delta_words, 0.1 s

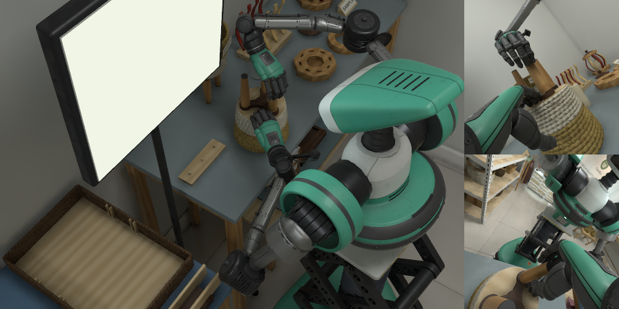R 72 1261 1251, 1 100 -1, 66 -1 -76, 37, tips 15 21 124, 21 73 125, 4 72 125, -12 73 121, -28 75 109. L 54 1391 1205, -17 65 74, 24 76 -61, 78, tips 15 0 124, 21 -93 125, 4 -94 125, -12 -94 121, -28 -95 107. Base. Camera 1506, -3 78 62, 100 4 0

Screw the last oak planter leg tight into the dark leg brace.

R left 2 tipaway 0 close 15t500509500i500490500m500490500r500490500l500489500 L left 1 down 6 tipnear 1 tipright 1 close 15t500500501i500501500m500512500r500501500 B500500500
